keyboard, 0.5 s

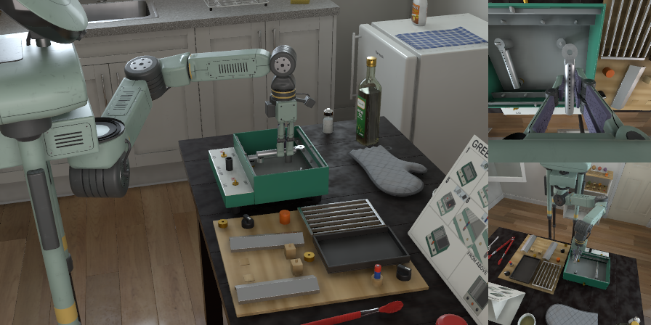R 81 776 1602, 0 100 -1, 20 -1 -98, 16. Base. Camera 939, -2 45 89, 100 4 0

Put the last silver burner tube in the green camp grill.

> d2 f59 w15 x16
